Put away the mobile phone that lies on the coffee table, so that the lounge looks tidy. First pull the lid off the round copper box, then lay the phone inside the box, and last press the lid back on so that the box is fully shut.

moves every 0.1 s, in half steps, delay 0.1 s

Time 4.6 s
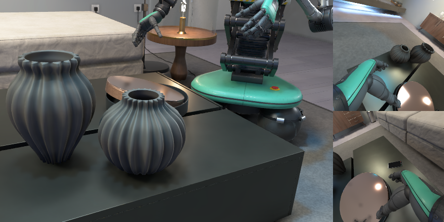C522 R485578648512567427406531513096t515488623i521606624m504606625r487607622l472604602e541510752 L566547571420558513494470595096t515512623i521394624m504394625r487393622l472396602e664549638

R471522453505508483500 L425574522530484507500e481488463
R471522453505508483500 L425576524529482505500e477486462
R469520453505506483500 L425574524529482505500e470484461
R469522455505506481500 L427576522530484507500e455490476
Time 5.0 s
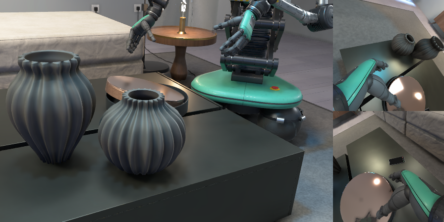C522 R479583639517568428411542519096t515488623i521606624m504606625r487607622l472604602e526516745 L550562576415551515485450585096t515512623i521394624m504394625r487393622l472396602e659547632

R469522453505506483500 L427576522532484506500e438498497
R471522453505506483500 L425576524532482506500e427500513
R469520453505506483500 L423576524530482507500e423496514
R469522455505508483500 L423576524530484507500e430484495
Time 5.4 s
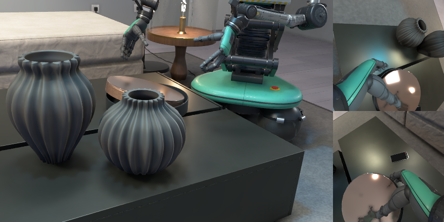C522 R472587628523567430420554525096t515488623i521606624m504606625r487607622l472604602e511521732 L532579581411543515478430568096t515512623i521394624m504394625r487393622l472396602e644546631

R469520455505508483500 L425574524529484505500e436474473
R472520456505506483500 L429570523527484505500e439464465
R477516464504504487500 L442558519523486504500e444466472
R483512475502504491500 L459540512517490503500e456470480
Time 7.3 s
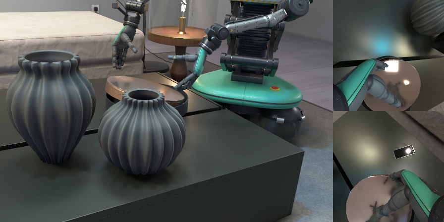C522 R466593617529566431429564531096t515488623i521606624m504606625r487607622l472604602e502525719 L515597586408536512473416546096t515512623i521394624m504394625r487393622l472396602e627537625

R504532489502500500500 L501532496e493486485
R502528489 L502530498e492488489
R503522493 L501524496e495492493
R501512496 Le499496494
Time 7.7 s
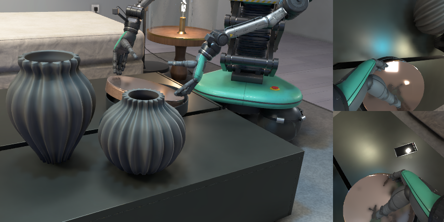C522 R466598614529566431429564531096t515488623i521606624m504606625r487607622l472604602e501527716 L515603585407536512473416546096t515512623i521394624m504394625r487393622l472396602e625534623

hold
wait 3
R500504498r500502500
R500506498 L498504500
hold
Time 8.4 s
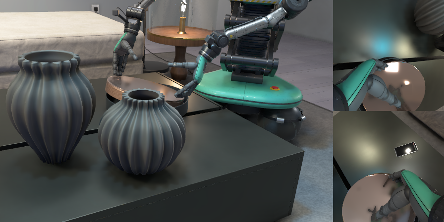C522 R466599614529567431429563532096t515488623i521606624m504606625r488606622l472604602e501527715 L515603585408536512473416546096t515512623i521394624m504394625r487393622l472396602e624534622

hold
R500506498498500500500r500503499
hold
Rr499504498
hold
Rr500505498 L498504498500502502500
Rr500505499 L498506498
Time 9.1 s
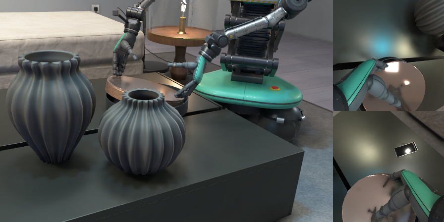C522 R466599614529567431429563532096t515488623i521606624m504606625r487605621l472604602e501527715 L515603585408536512473416546096t515512623i521394624m504394625r487393622l472396602e624534623

L498506498500500500500
Rr500505499
hold
Rr500506499
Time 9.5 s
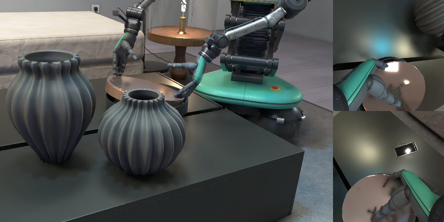C522 R466599614529567431429563532096t515488623i521606624m504606625r487606622l472604602e502527715 L515604585407536513474415547096t515512623i521394624m504394625r487393622l472396602e623534623

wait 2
Rr500506498
L500506500
Rr500507498
Rr500507498
hold
Rr500507497 L498504498
Le500494490
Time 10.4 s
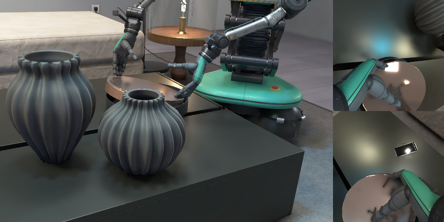C522 R466599614529567431429563532096t515488623i521606624m504606625r487606622l472604602e501527715 L515604585407536513474415547096t515512623i521394624m504394625r487393622l472396602e624534623

L496506499
Rr500508498
L498506500
hold
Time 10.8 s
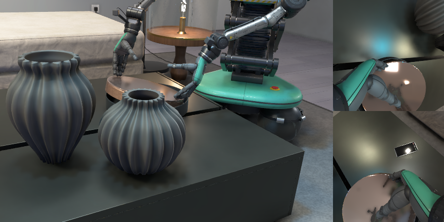C522 R466599614529567431429563532096t515488623i521606624m504606625r487606621l472604602e502527714 L515604585407536513474415546096t515512623i521394624m504394625r488394622l472396602e623533622

hold
hold
L498506498e502494491
L498508498r499498500e500492490
Rr501508497 L498508498
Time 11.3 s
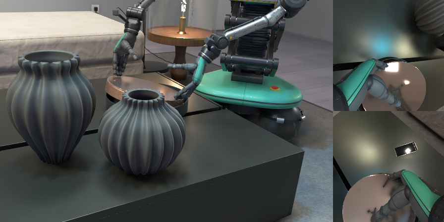C522 R466599614529567431429563532096t515488623i521606624m504606625r487606622l472604602e502527714 L515605585408536512474416547096t515512623i521394624m504394625r488395622l472396602e623532622

Lr499496499
hold
Lr499495498
Lr499494498
R496500503r500508497 L500498498
R493492505 L507492495r498493498e525502481
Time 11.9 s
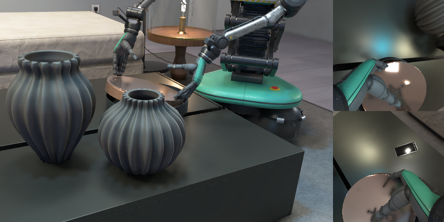C522 R466599614529567431430563532096t515488623i521606624m504606625r488607621l472604602e502527714 L515605585408536513473416547096t515512623i521394624m504394625r488395622l472396602e622532621

R484486513 L520492488500500502500e537498469
R477486518500500502500r500501500 L527496483r500498500e540494464
R476502515r500495502 L523508483r501503501e524492475
R481520508r500493503 L512520488r501504501e502492489
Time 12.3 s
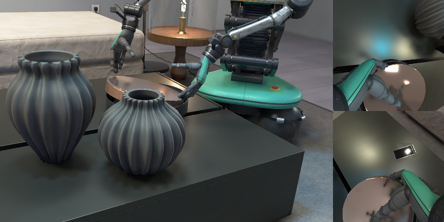C522 R463596617528567431429563532096t515488623i521606624m504606625r488613619l472604602e501525717 L519603582407536512474415546096t515512623i521394624m504394625r487389620l472396602e628531616

R486532501 L501524492
R491532498 L497522496
R495528497 L496518499
R497520496 L496512499
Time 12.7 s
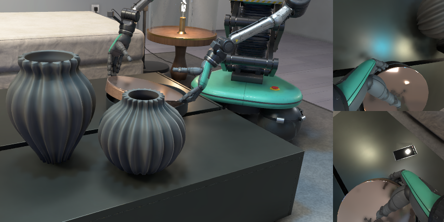C522 R460602617528567431429563532096t515488623i521606624m504606625r488607622l472604602e501526714 L520607581407535513474415546096t515512623i521394624m504394625r487393621l472396602e626530617

R500512498 L496508499
R500506500
hold
L500504500
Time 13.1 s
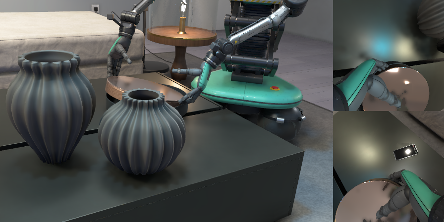C522 R460604617528567431429563532096t515488623i521606624m504606625r488607622l472604602e501528713 L519608581407535513474415546096t515512623i521394624m504394625r487393621l472396602e624530618

hold
hold
R504504497 L498504498502500500500
R507504495 L494504501
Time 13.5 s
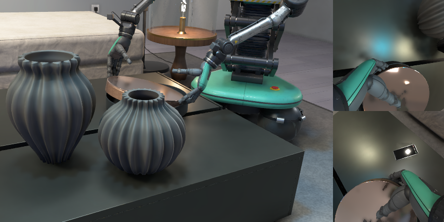C522 R460604617528567431429563532096t515488623i521606624m504606625r488607622l472604602e501528713 L520608581407535513474415546096t515512623i521394624m504394625r487393621l472396602e624530618

R515506491 L485502507
R520506486 L478502512
R522504486500500498500 L478502512
R520504486 L476500515
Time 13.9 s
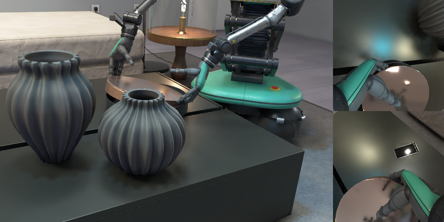C522 R463604615528568432429562532096t515488623i521606624m504610624r488611620l472604602e502529712 L517608582408537512473415546096t515512623i521394624m504391624r488391621l472396602e621529619

R516506489m500496501r499495501 Lr500502501
Rm499493502r499492502 L482500512503500506500m499504502r499503502
Rm499491502r499490503 Lm499506502r499504502
Ri499497501m499490503r498489504 Lr499505502
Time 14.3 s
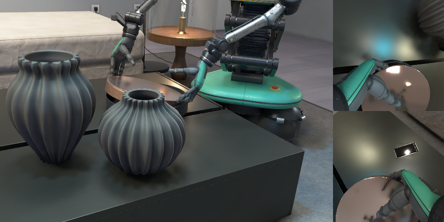C522 R464604614527568432428561533096t515488623i521608623m505612624r488613619l472604602e502529712 L517608583408538512471416546096t515512623i521394624m505390624r488390620l472396602e620529620

Rm499489503r498488504 Lm499507502r499506502
R511504492m499488503r498487504 L484498511m498507503
R510500490i500497501m499488502r499486504 L482492512m498508503r499506502
R510492488i500497501m499487502r499485504 L481484510503502508500r498507503
R508486488499500492500i500497501m499486503r499484504 L479476510505502505500m499509502
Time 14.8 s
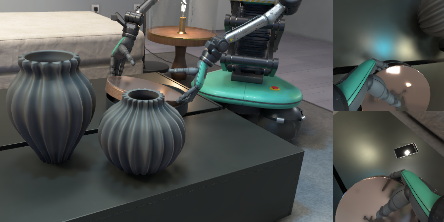C522 R464604615527569433428561533096t515488623i521607624m504611624r487612620l472604602e502529712 L517608582409539511470416546096t515512623i521394624m504390625r488391621l472396602e620529620

R506480487500498490500i500497501r499484504 L477468510507502503500m499511502r499509503
R503478485501498486500m500486503r500484504 L477460510508500501500m500514502r500511503
R503482483501500484500m500486502r500483504 L475460509510500498500m500514502r500512503
R503484483503500483500m500485502 L473460509512500498500m500515503r501513503
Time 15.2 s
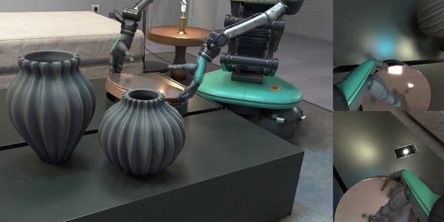C522 R463601614530570435430562535096t515488623i521605624m503609625r486610620l472604602e500528711 L516604582410542512467417544096t515512623i521394624m503389624r486389621l472396602e621528617

R505488485501500486500i500499500m500485502r501483504 L474466511510502500500m500515503r501513503
R507490484500498488500r501482504 L476476513509502502500m500515503
Ri500501500m500484502 Lm500516503r500513503
R512498488r501481504 L478490514r500514504
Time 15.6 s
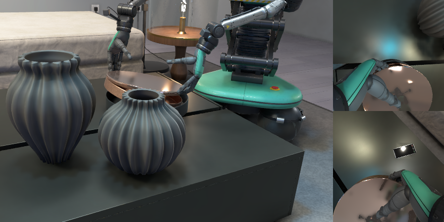C522 R461598613535570438434565537096t515488623i521604624m504609625r487609621l472604602e497526708 L516599581413548513461417540096t515512623i521394624m504391625r487390621l472396602e620525615

Lm500516502
Rm499483502
Ri500501500r500480504 Lm499516502r500514503
R514504489493502495500m499482502e501498504 L477492517500502510500
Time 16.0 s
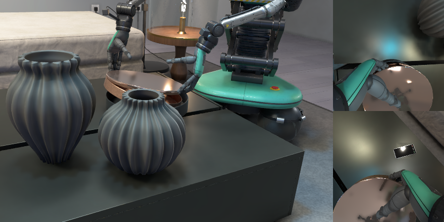C522 R461598613535571439434565537096t515488623i521605624m505608625r488609621l472604602e497526708 L516599581413548514460418540096t515512623i521394624m504393625r487392621l472396602e620525615

R515510491492502499500 L477492518498502511500e501498496
R517518493488502502500r500479504 L476494523494502509500
R519522494488502502500m499482501 L476496523492502510500
R519524494489502504500 L476494523492502510500m500515502
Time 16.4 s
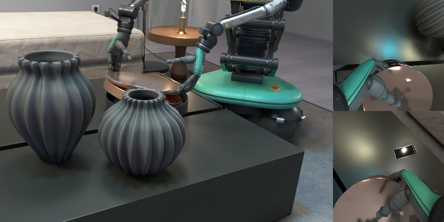C522 R461601614532570437431563535096t515488623i521605625m504607625r487608621l472604602e497526709 L515599582414549511460420545096t515512623i521394624m504393625r487393621l472396602e620525614

R519520492487502505500 L476494525494504509500
R519516494485498505500r501480504 L476494523496504509500
R520514496480496504500 Lm499515503
R520512496478492504500 L477496518502502510500
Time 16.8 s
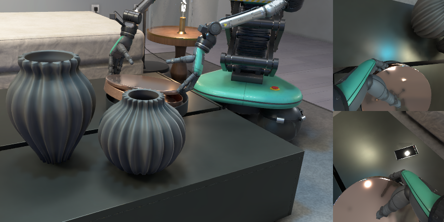C522 R462603615527569433426560531096t515488623i521605625m504604625r487605622l472604602e501528712 L515599583414550509461424551096t515512623i521394624m505393625r488394621l472396602e621525615

R522510498478492502500r500484503
R522508498478490502500m499487502
R522508498478490502500m499488502r500485503
R520508496480492502500r500486503 L479494518m498516502
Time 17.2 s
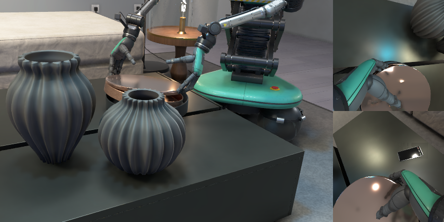C522 R463604617527563427420557520096t515488623i521605625m504604626r488603622l472604602e504528717 L515599583414551508461424552096t515512623i521394624m505393626r488394621l472396602e621525615

R520508496482494501500m499489501r500487503
Rr499488503 Lr499511503
Rr499489503
Rm499490501r499489502 Lm499517501
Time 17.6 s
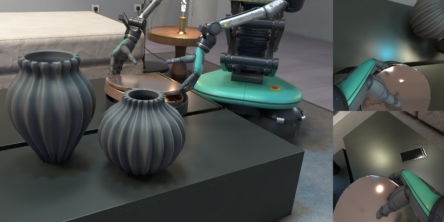C522 R464604618527559424417555514096t515488623i521605625m504604626r488604623l472604602e507529720 L515599583414550508461424552096t515512623i521394624m504393625r488394622l472396602e621525615

Rr499490502
Ri500499500m500510499r499508498 Lr499511503
R514506489495498493500m500517496r498517494
Ri500498501m500519494r498518492
Rm500518492r498518490 L480496514r499509502
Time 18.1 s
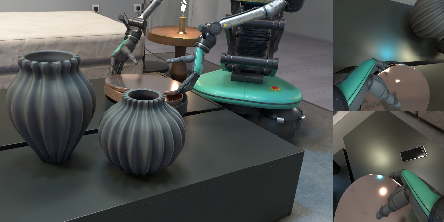C522 R464604617527558423418556513096t515488623i522610623m504618623r487617618l472604602e507529720 L515599583414550509461424552096t515512623i521394624m504395625r487395622l472396602e621525615

Ri498491503m500504499r500505498 L482496513m499514501r499508502
R509504494m500494503r501496503 Lm500512501r500506502
Ri498489504m500491505r501491505
Ri498490504m500494503 Lm500511501r500505501
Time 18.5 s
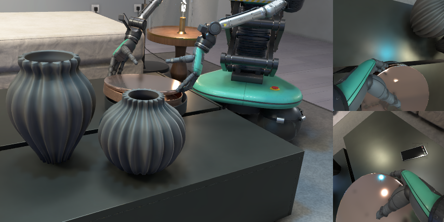C522 R465604617528557423418556513096t515488623i523614621m504623621r487623616l472604602e507529720 L515599583414550509462424552096t515512623i521394624m503396625r487396623l472396602e621526615

Ri498490504 Lm500510502r500505501
Ri498491504m500497501r500499501 Lr500504501
Rm500496501 Lm500510501r500504501
Ri498491503m500494502 Lr500504501
Ri498492503m500493502 Lm499510501r499504501
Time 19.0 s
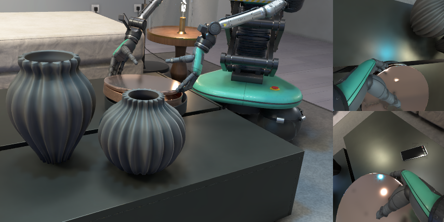C522 R465604617528557423418556513096t515488623i523614621m504620623r487620618l472604602e507529720 L514599584413549509462423552096t515512623i521394624m504395626r488395622l472396602e621526615

R507504495m500493503 Lr499503501
R505502493502498491500
R500500490505500485500m500495502
R494496489510502480500i498494502m500497501e458474481 Lr500504501
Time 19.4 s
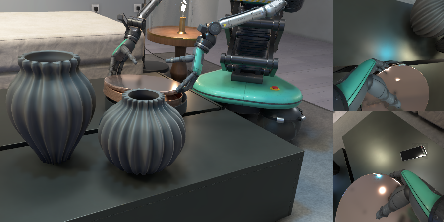C522 R464604617529558424420558514096t515488623i522611622m504618624r487619618l472604602e506528720 L514599584413549509462423551096t515512623i521394624m503394625r487394622l472396602e621526615

R490496490514504475500m500498500 Lm500511502
R490494488518504474500i499494502m500500499
R490494488517504472500i499495502m500503498 L487498508r500503501
R489494486517506472500i499495502m500504499 Lm500511501
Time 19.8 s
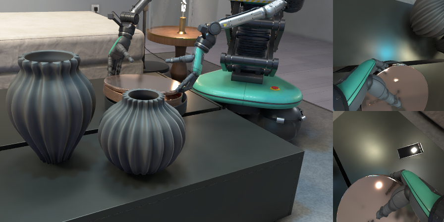C522 R461603616534562429430567524096t515488623i522608623m504617624r487619618l472604602e499524715 L514599584413549509462423551096t515512623i521394624m504394625r487394622l472396602e621526615

R491494485518506474500i499495502m500502500
R494496487516504477500i499494502
R496498491513502481500
R499500492506502489500i499493502
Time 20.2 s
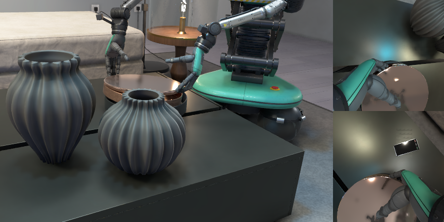C522 R459601614542564435442574536096t515488623i521609623m504620623r487619618l472604602e494523707 L514599584413549509462423551096t515512623i521394624m504394625r487394622l472396602e621526615

Lm500510501r500502500
hold
hold
Ri500495502m500489502r501488504 Lm500510502r500502501
Ri500494502
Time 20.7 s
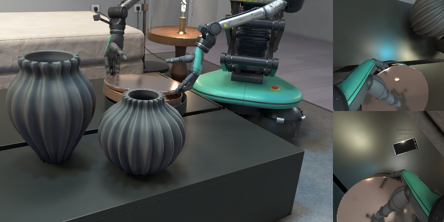C522 R459601614543564436445574538096t515488623i521608623m504620623r487619618l472604602e493523704 L514599584413549509462423551096t515512623i521394624m504394625r488394621l472396602e621526615

Ri500494502r500489503 Lm500510502
Rm499491502r500490503
R505500495i500497501m499490501r500490503
Ri500497501m499489501r500490503 L487496508
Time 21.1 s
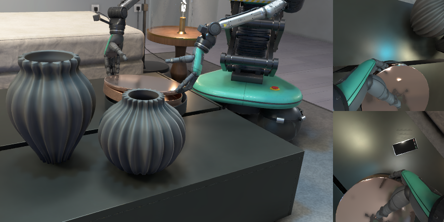C522 R459602614543565437444574538096t515488623i521606624m504613624r487613620l472604602e493523705 L514599584413549509462423551096t515512623i521394624m504393625r487393621l472396602e621526615

Rm500489501r501489503
R505498493m500489502r501488503
Rm500489502r501488503
Rm499489502r501488503 Lm500512502
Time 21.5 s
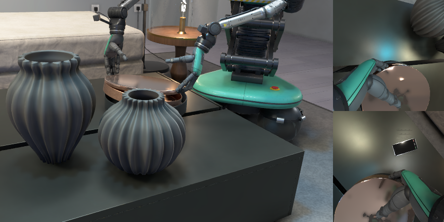C522 R458602614543565437444574538096t515488623i521604624m504610624r487611620l472604602e493523705 L514599584413549509462423551096t515512623i521394624m504393625r487393621l472396602e621526615

Ri499498500m499488502r501487503
Ri499497500
Ri499497501m499488502r501487503 Lr501504502
Ri500496501
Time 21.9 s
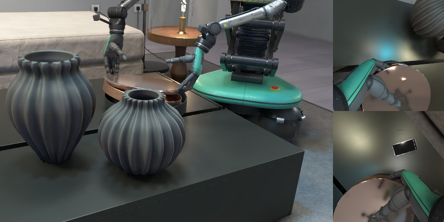C522 R458602614542565437444573538096t515488623i521603624m504608625r487609621l472604602e493523705 L514599584413549509462423551096t515512623i521394624m504393625r487392621l472396602e621526615

Ri500495501m499488502r501488503
Ri500495501r501488503
Ri500495501 Lr500505501
Ri500495502 Lm500513502
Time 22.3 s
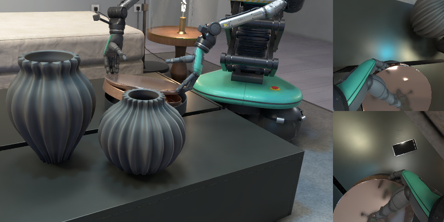C522 R458602615542565437444573538096t515488623i521600625m505606625r488607621l472604602e493523705 L515599583413549509462423551096t515512623i521394624m504393625r488392622l472396602e621526615

Ri499494502 Lr500505501
Ri499493502m498490502 Lr500505501
Lm500513501
hold
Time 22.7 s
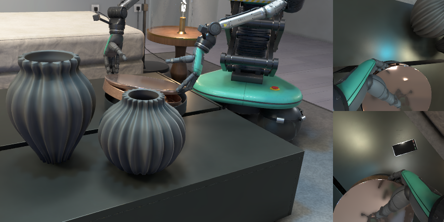C522 R458602615542565437444573538096t515488623i521599626m504606625r488606622l472604602e493523705 L515599583413549509462423551096t515512623i521394624m504393625r488393621l472396602e621526615

Ri499493501 Lr500505501
Ri500494501
Ri500495501 Lm500512502
hold
Rm499491501r501491503
Ri499495501
hold
Rr500491502 Lr500504502
Rm498492501
Lm499512503
hold
Rm499492501r501491501
Ri500496501r501492501
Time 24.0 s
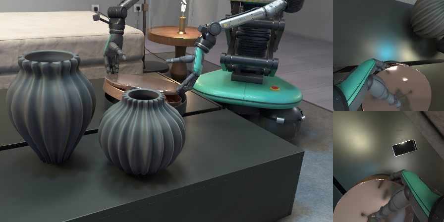C522 R458602615542565437444573538096t515488623i520599626m503606626r487606622l472604602e493523705 L515599583413549509462423551096t515512623i521394624m504393626r487392622l472396602e621526615

hold
hold
Ri500495501 Lm500514502r500506501
Rm500492501
Rr501492502 Lm500514501
hold
Rm499492500r501492502
Lr500504501
Rr501492502
Rm499493501 Lm500512502
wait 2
R510498490i499494501 Lm500512502
R512494488m500493502 L482494513r500503501
R512488488r501492502 L482492513m500512502
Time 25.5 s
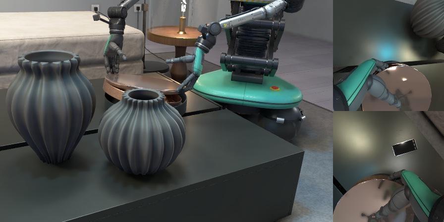C522 R458602615542565437444573538096t515488623i521600626m504606625r488607621l472604602e493523705 L515599583414549509462423551096t515512623i521394624m504394625r487394621l472396602e621526615

R512482488 L482490513r500504502
R512478490i499492502 L482482513
R510472490m499491502r500491503 L482474513
R510472490i499491502 L482470512
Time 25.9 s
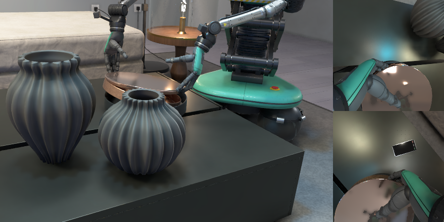C522 R459599614542566437443573538096t515488623i521601625m505608625r488608621l472604602e492521706 L515598584414550509461423551096t515512623i521394624m504392625r487392621l472396602e622526614

R510472490r500490503 L482472512m500515502
R512482490m499489502 L484480511r500506502
Lr500507502
Rr500489502 L482492512m500516502
